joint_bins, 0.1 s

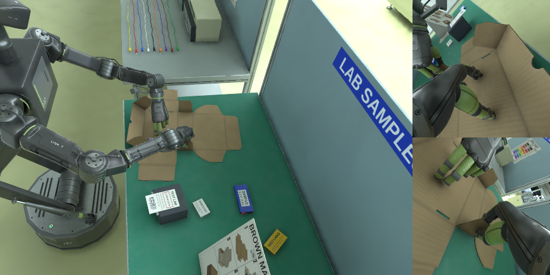R joints 74 30 -83 63 106 -42 -68, 645 -111 47, 37 3 -93, 17 98 10, 0, tips 14 39 124, 23 51 126, 6 53 125, -10 41 57, -21 41 52. L joints 49 15 -44 76 69 -78 -46, 517 16 16, 1 -1 -100, -10 99 -2, 89, tips 15 5 125, 23 -98 125, 6 -100 125, -10 -40 66, -22 -39 59. Torso joints 380. Base. Camera 531 -945 1117, 15 62 -77, 99 -12 10

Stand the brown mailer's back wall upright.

130 136 120 148 107 144 147 0 128 128 128 128 128 128 128 128 128 128 128 128 128 128 128 128 128 128 128 128 128 128 248 128 128 128 128 128 128 128 129 128 128 128 128 128 128 128 128 128 128 128
